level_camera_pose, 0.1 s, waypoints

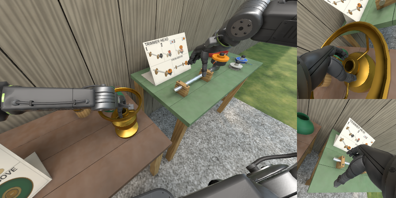R 197 226 410, 0 100 0, -28 0 96, 81, tips 13 -10 103, 18 89 104, 3 90 105, -11 90 102, -24 88 86. L -126 409 335, -1 100 1, 1 1 -100, 57, tips 13 -4 105, 20 -73 106, 5 -73 105, -9 -36 47, -18 -35 42. Base. Camera 1286, 0 70 71, 100 0 0
R549556352500600500472500596081t500500500i500500500m500500500r500500500l500500500 L468602334499600501501501400057t500500500i500500500m500500500r500500500l500500500 B500500500

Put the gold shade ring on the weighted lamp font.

L469604334500600500501500400043t502472497i499513499m500514498l501501501
